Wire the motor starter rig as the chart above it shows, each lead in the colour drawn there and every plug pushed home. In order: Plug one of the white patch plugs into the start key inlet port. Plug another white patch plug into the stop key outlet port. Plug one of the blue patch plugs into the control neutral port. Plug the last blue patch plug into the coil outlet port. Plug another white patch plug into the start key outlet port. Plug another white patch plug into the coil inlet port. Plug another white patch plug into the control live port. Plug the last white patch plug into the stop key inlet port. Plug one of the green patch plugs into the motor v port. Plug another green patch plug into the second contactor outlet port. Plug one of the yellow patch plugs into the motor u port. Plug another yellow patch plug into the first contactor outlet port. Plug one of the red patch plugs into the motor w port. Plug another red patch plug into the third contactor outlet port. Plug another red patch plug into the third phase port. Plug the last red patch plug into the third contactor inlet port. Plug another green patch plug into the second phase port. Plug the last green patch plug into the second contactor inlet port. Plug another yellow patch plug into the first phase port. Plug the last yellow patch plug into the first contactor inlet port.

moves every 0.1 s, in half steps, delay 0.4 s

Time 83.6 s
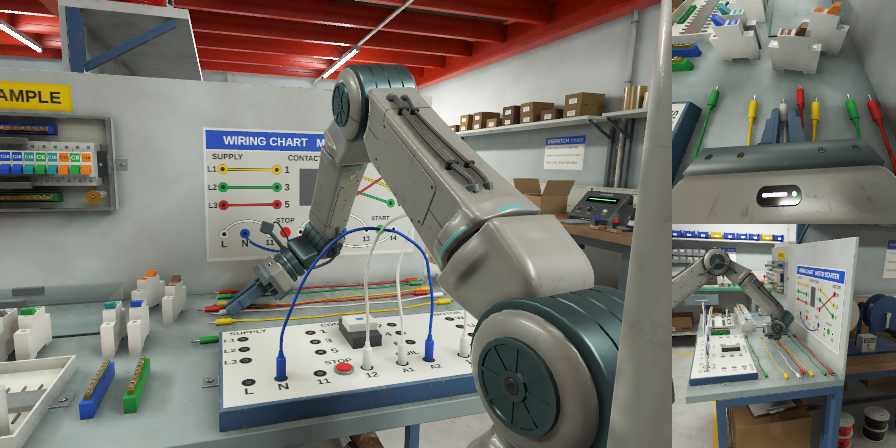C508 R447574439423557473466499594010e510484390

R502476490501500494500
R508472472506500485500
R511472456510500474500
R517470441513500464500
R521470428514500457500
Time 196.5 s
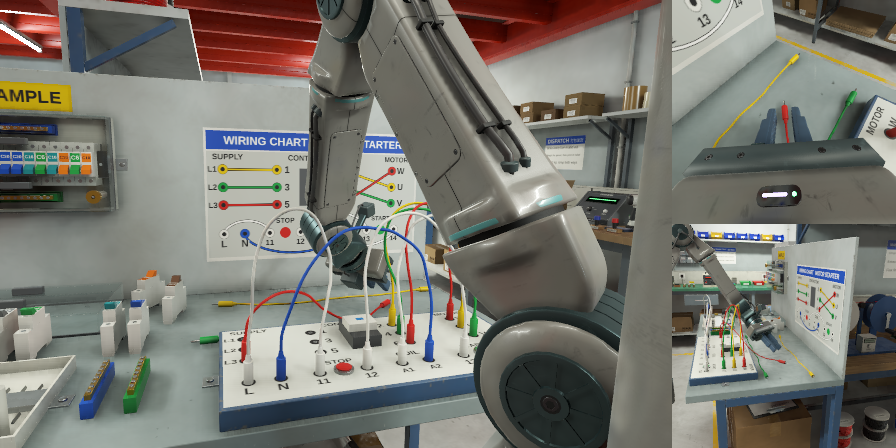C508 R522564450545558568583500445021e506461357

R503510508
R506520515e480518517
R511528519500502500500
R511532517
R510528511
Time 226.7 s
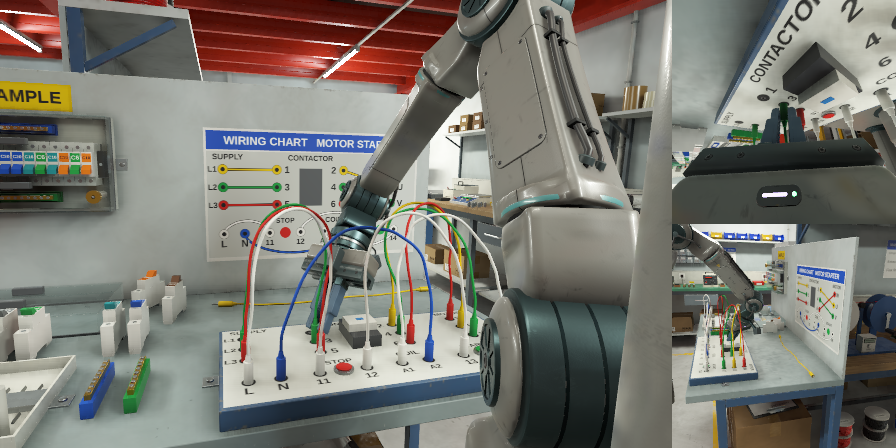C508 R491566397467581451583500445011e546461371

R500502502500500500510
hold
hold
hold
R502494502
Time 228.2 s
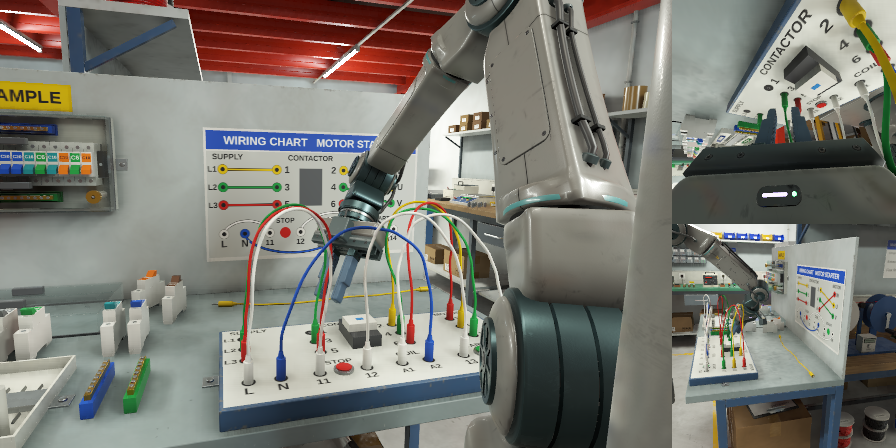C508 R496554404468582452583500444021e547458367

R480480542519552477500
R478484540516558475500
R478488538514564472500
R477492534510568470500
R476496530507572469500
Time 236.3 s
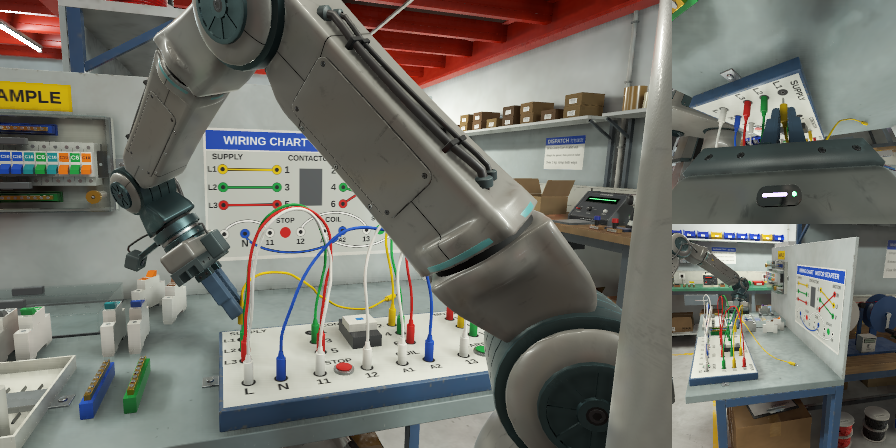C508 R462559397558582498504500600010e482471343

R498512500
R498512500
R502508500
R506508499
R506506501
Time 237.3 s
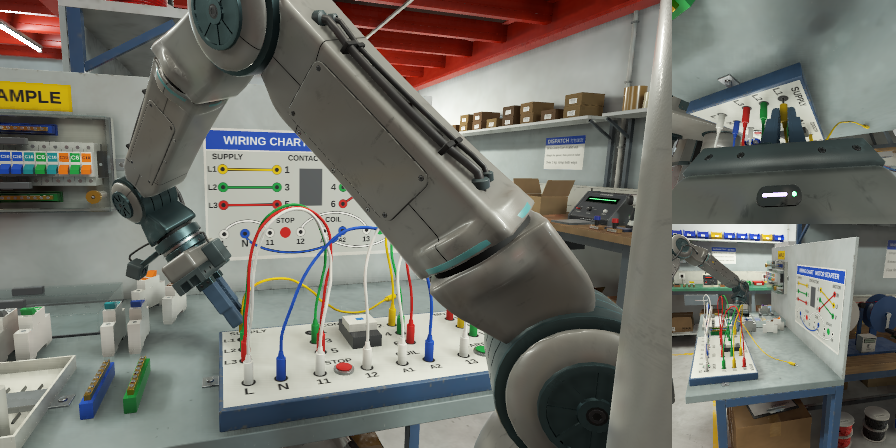C508 R462563397558582498504500600010e481472343

R500514500
R500516500498500500500
R500518500
R500516500
R500514500
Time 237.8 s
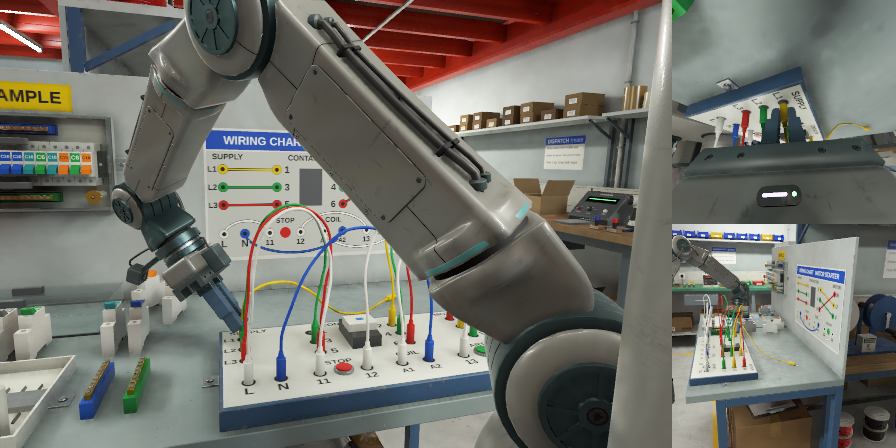C508 R462565397558581498504499600010e480473343

hold
R500510500500500502500
R500506500
R500504500
R500502500
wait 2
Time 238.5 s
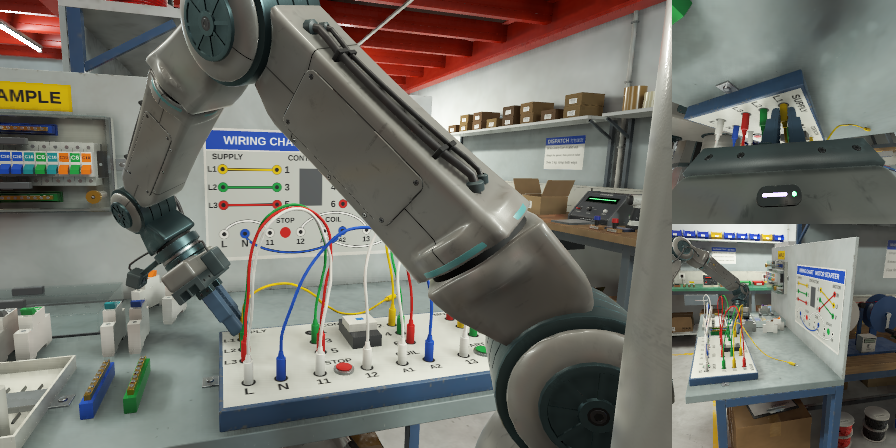C508 R462566397559581498504500600010e479474344

R500502500500500502511
hold
hold
hold
R498498500
R494490501500500498500
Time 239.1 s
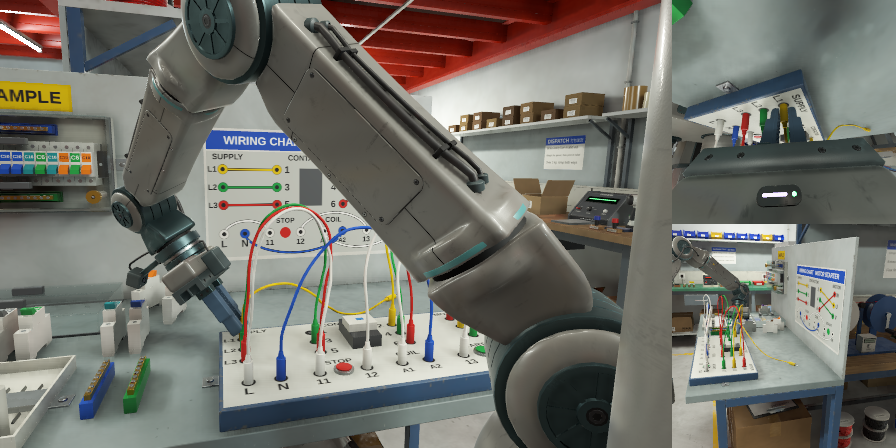C508 R462566397558581498504500600021e479474344

R486478502
R476466502
R470458501
R466454501
R464452506498498502500
R472458514499488506500
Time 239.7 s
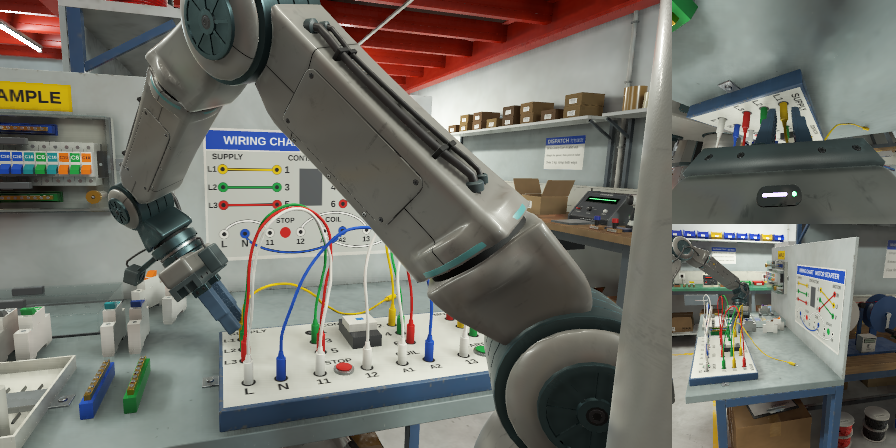C508 R461564397559581498504500600021e479474344

R484466525500474512500
R495472533499462518500
R502478540496452525500
R509484545492444528500
R516488548488438528500
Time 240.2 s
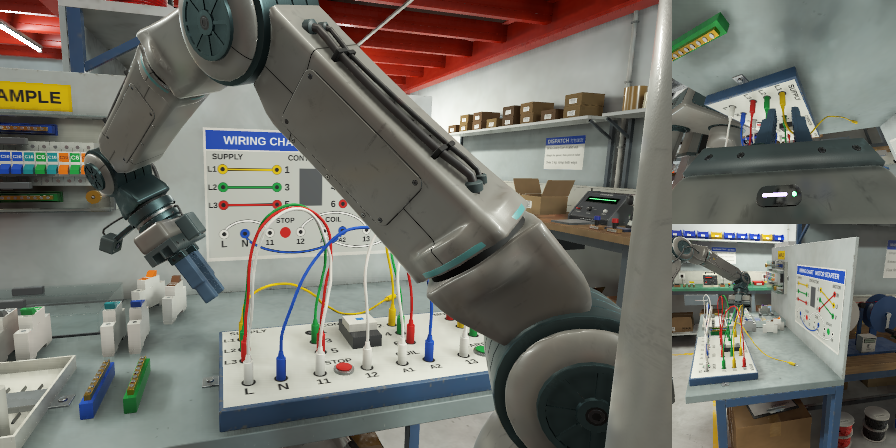C508 R452552399557582499500500600021e479474343

R524492551484434529500
R530494550482432527500
R536498547479430523500
R541502544477428520500
R547504541476426516500
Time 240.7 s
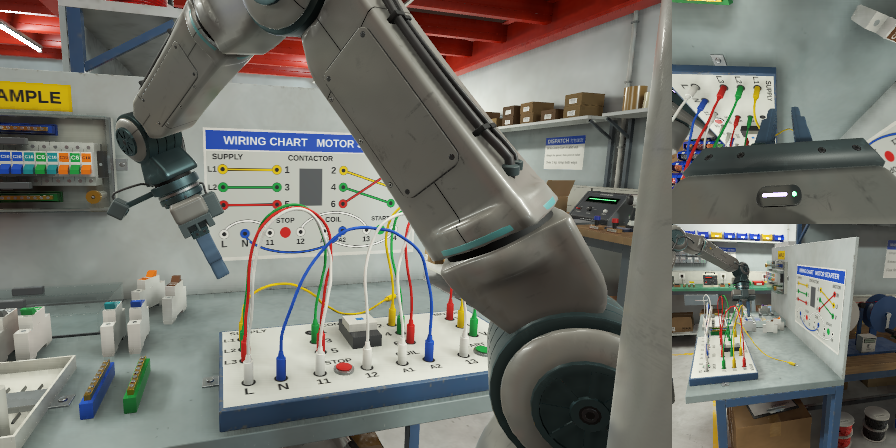C508 R453547410534593516456501590021e493463344

R551504541474426514500
R554506538473424510500
R558508537472422504500
R560510537472420500500
R563510539471420498500
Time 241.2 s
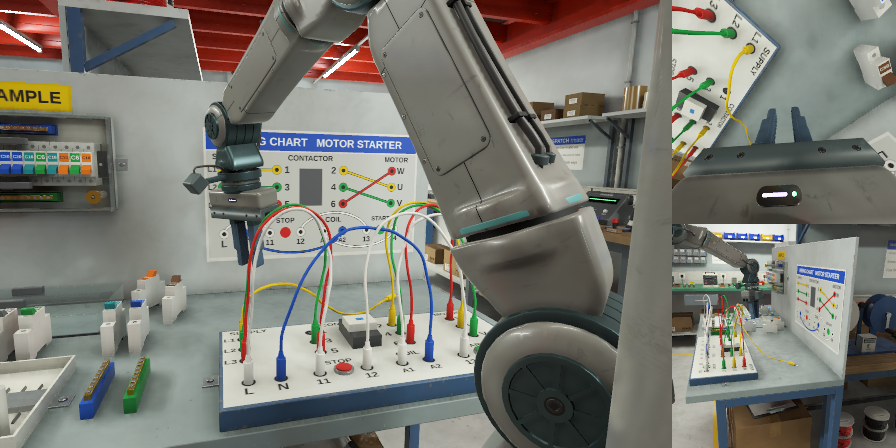C508 R463546422506599510411501545021e509457351

R567512538472418492500
R569512538474416488500
R567514538475414484500
R567514540477414481500
R567514538480414477500
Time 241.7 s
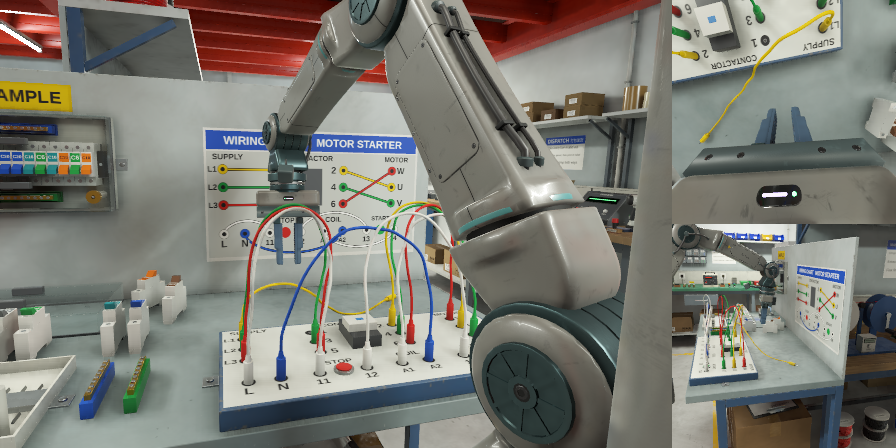C508 R479548432504599486403500475021e515463367

R567514538486414474500
R565516539489414471500
R560516537495414470500
R556516536499416470500
R554514534504418471500
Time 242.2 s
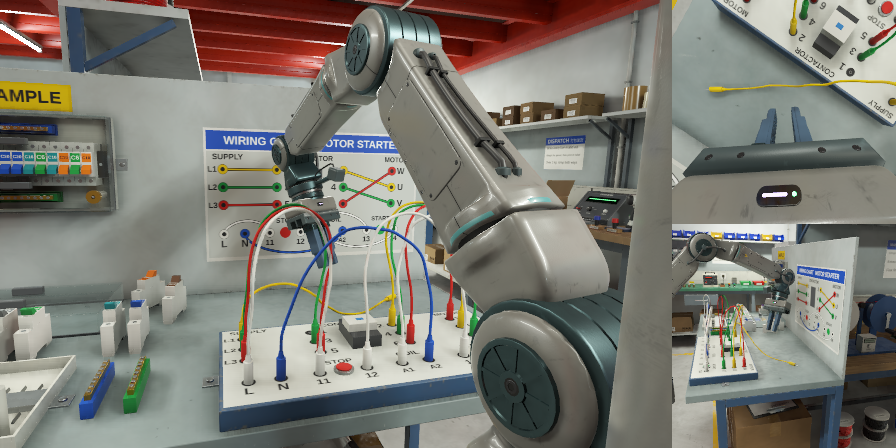C508 R497552443534592480449500414021e514472380

R552516532508422472500
R547518529510428476500
R540520524513436480500
R535520519513444482500
R529520516514454486500
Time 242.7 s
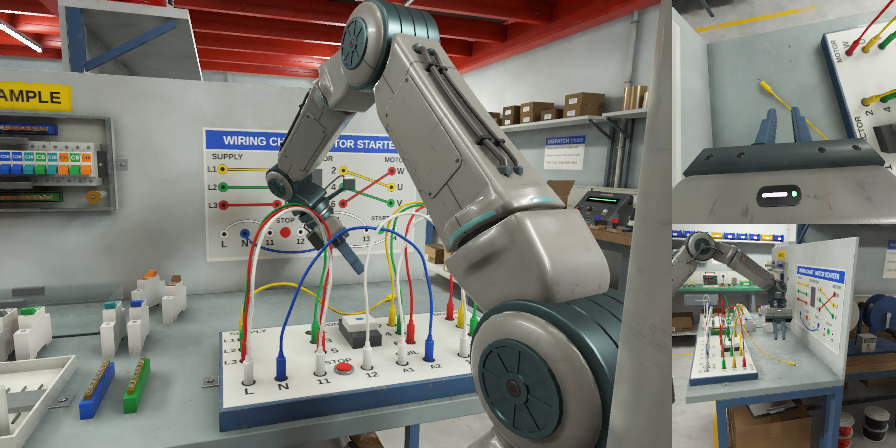C508 R513556453562577514522500403021e513470377

R522522513513464490500
R516522510507480495500
R509520507502494498500
hold
R500504502
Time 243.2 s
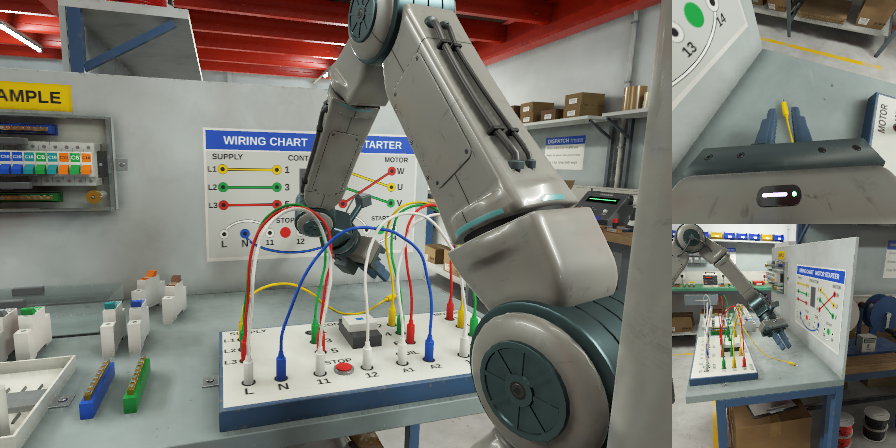C508 R524561459556561556570500429021e515464369

hold
hold
R507508505
R512518512500498500500
R515528516
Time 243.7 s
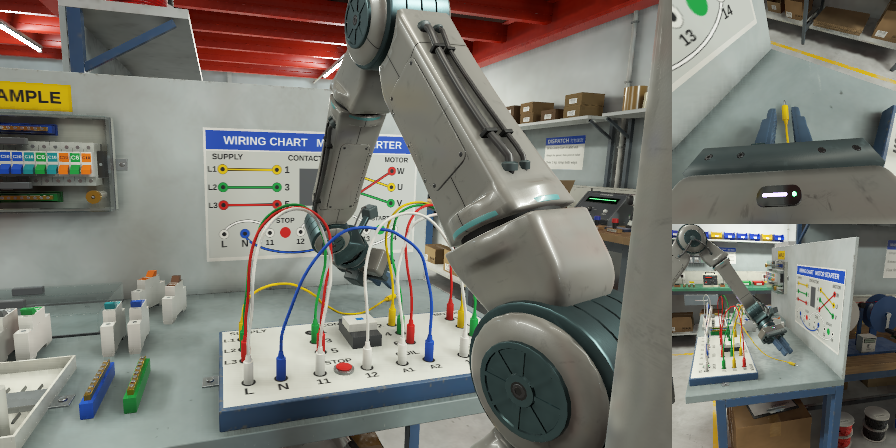C508 R526565461553558562576500435021e514465371

R514532514
R509528509
R505522505
R500514502
R500508500
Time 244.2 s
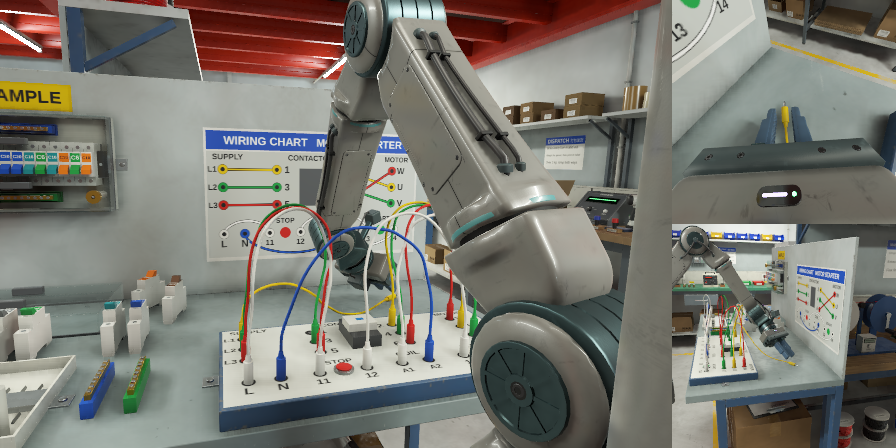C508 R528569463552558563577500436021e513467373

R500504500
hold
hold
R500502500498500500479
hold
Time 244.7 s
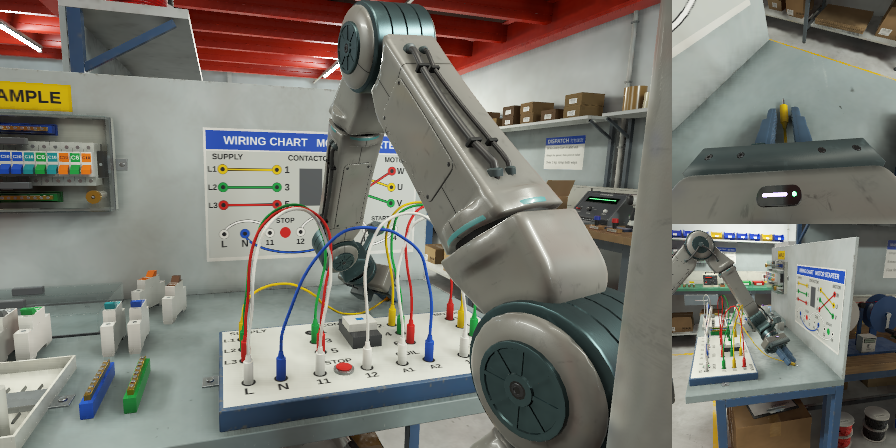C508 R529574465553557563577500436021e512470377

hold
hold
R502498500
R502488500
R500478500495502505500
R496474499486506512500
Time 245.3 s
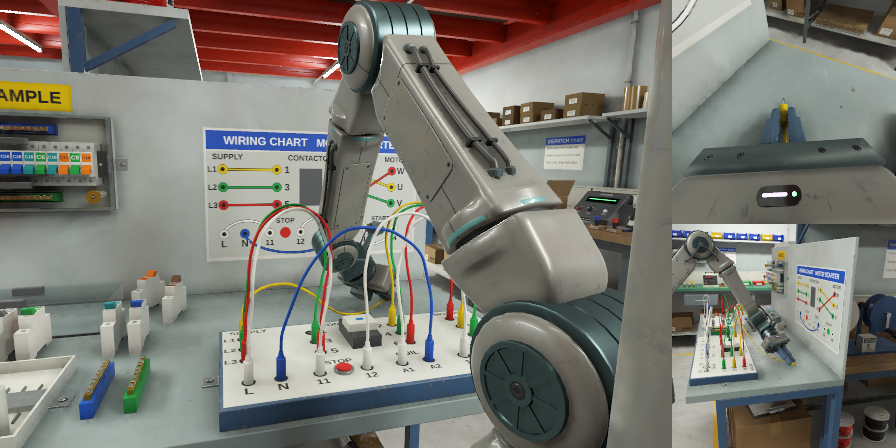C508 R529574465552558563577500436010e512470377

R491476497473508522500
R489480496464508532500
R487482494461506538500
R486484490460506541500
R483484484456504543500
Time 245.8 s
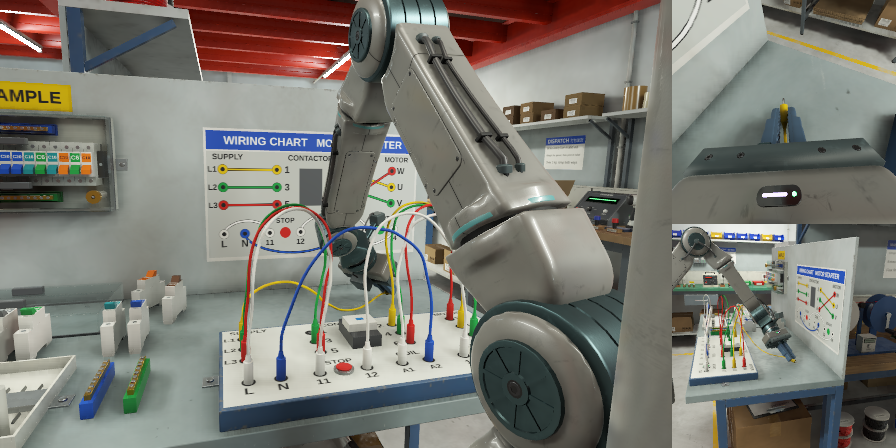C508 R528570464551565557575500434010e515468375

R481486479450502546500
R478488473447500551500
R473490468445500553500
R470488460445498553500
R462486453447496551500
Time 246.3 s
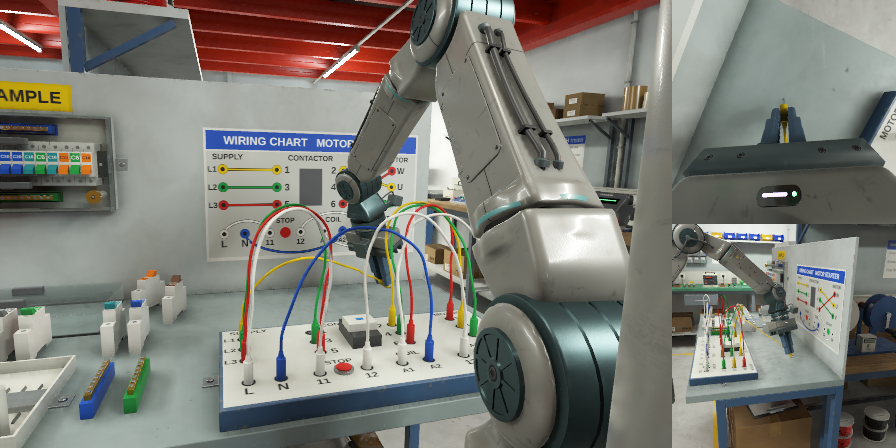C508 R525565461524594525571500430010e533464376

R454486440452496546500
R447488429459496537500
R441488418468496527500
R436488411477496520500
R435488405484496513500
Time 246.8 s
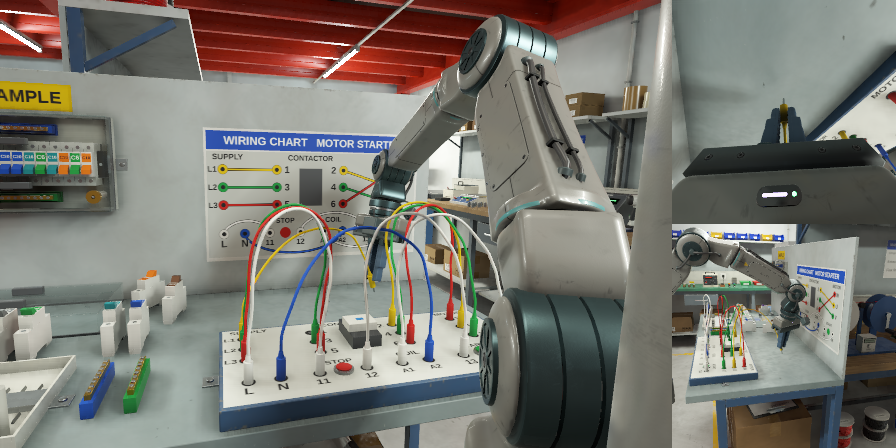C508 R517561452479595478573500432010e551472386

R436490403491498507500
R443492404
R451494406
R462498415500502498500
R477502429502504498500
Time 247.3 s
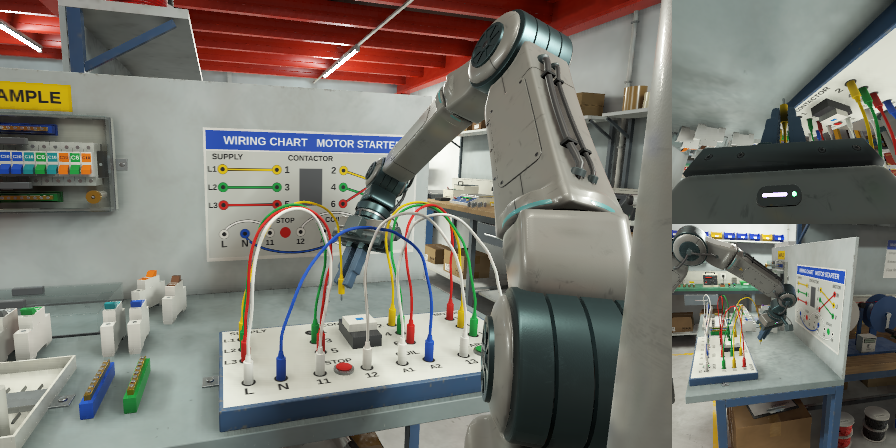C508 R500558429462582457575500434010e555471385

R488506451
R497512478
R499514496
hold
hold
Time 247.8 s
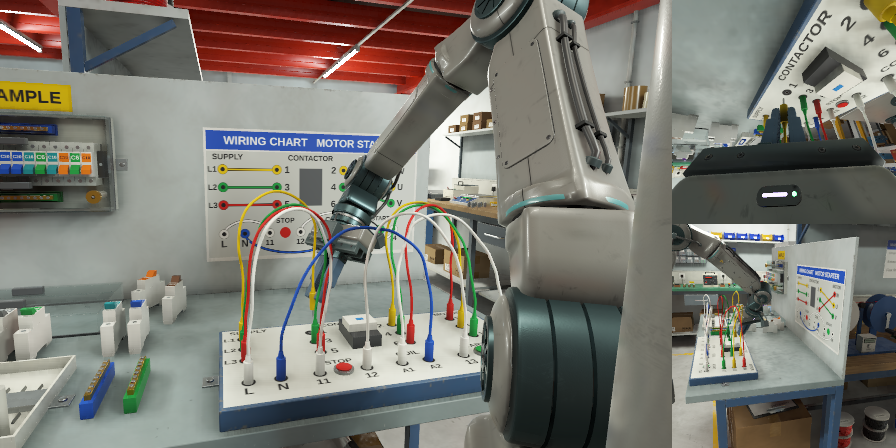C508 R490558407462582458574500433010e551461372

hold
R500500500
hold
hold
hold
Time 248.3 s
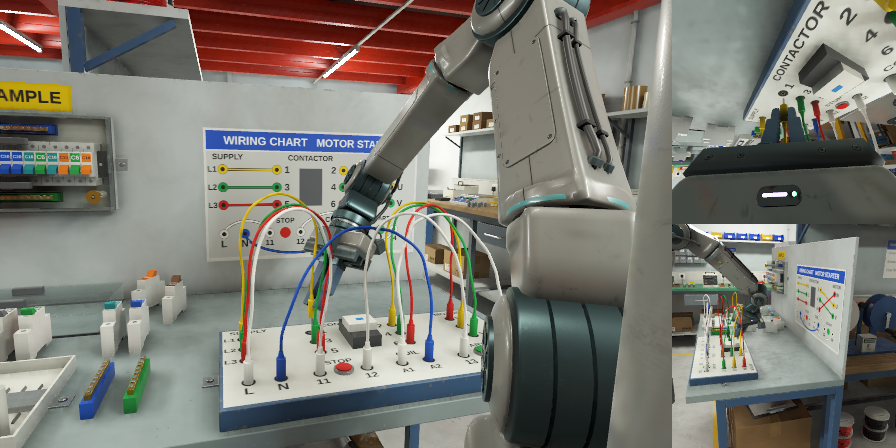C508 R490560406461582458574500433010e550461371

R500504500
R500508500498500500500
R500510500
R500510500
R497510496
R495510495
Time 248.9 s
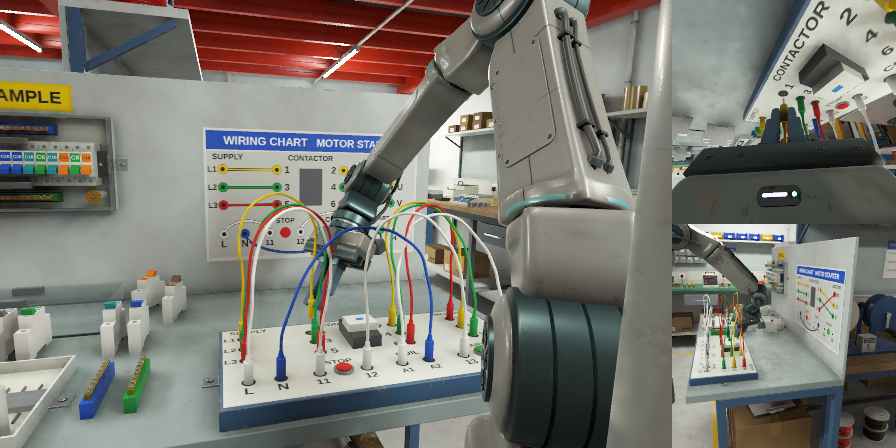C508 R490560406461582458574500433010e551461371

hold
R500506498
R500508500
R500512500
R500514500
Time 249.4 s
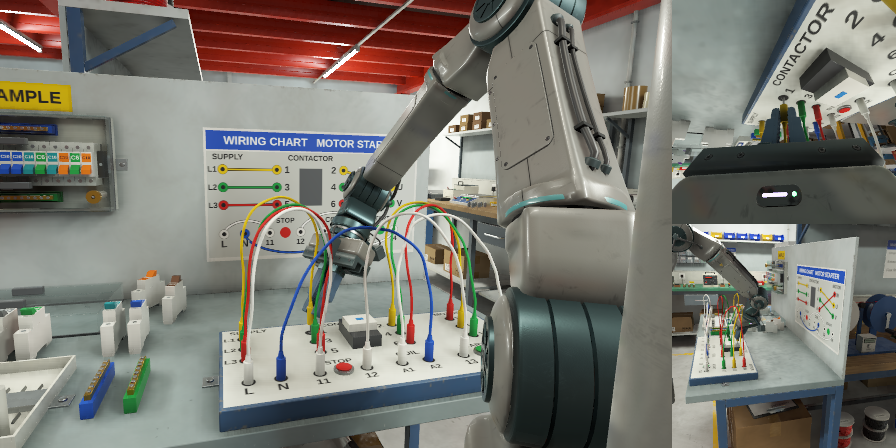C508 R489563405461582457574500433010e551462373

R500516500
R500516500
R500518500
R500520500
R500522500
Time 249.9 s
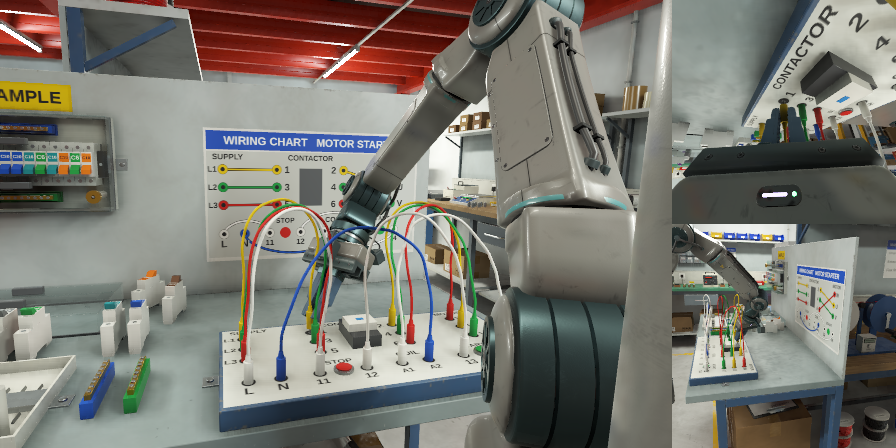C508 R489565405461581457574500433010e551463374

hold
R500512500
R500508500
R500504500
R500502500
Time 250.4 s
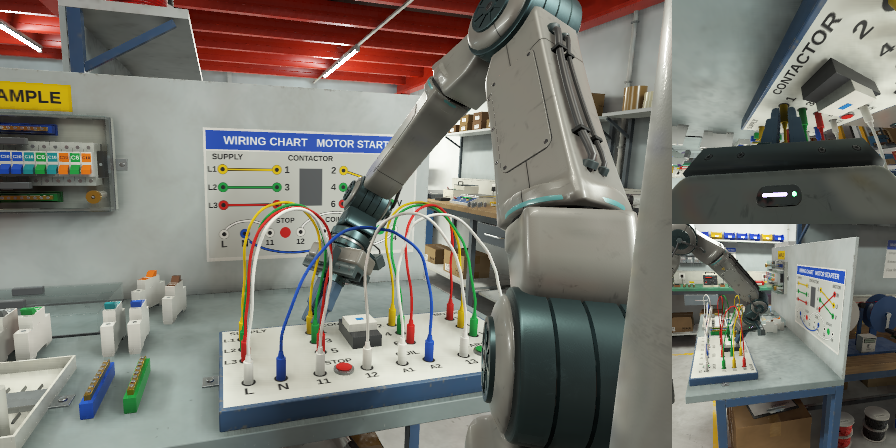C508 R489567405461581456574500433011e551464376

hold
hold
R500502500500500500513
hold
hold
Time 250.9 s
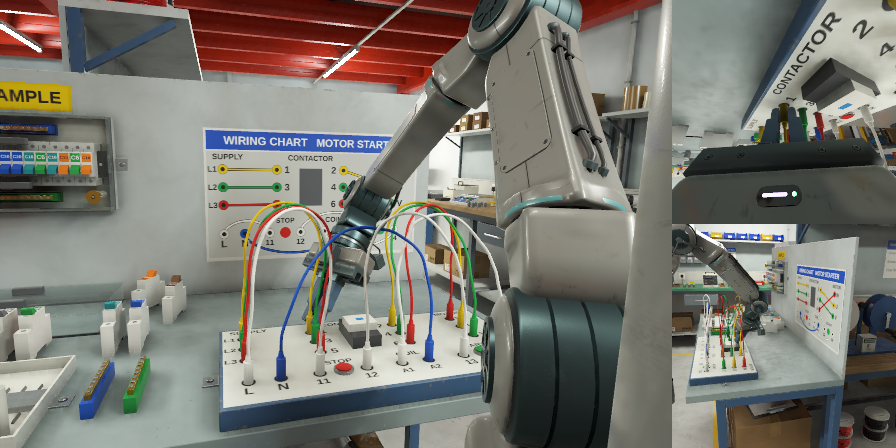C508 R489567405461581457574500433011e551464375

hold
R502496502
R507488505
R512476512
R517464518
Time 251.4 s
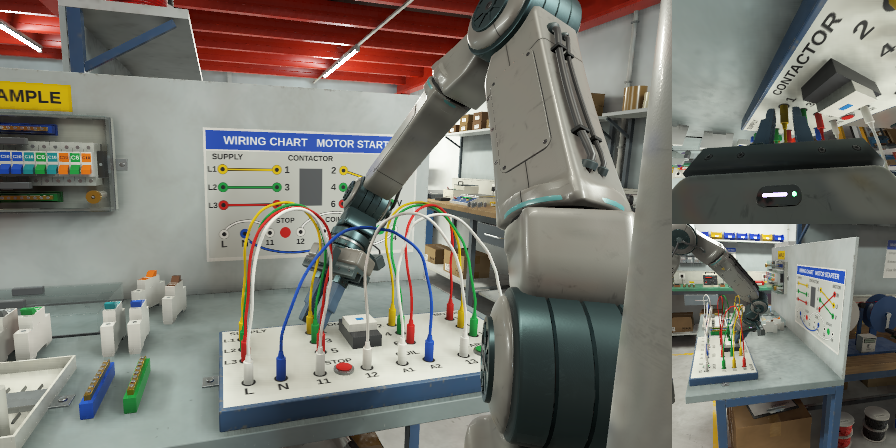C508 R489567405461581457574500433024e551464375

R520456523
R522452527
R521450531502500498500
R514446540505500493500
R510442551511498490500
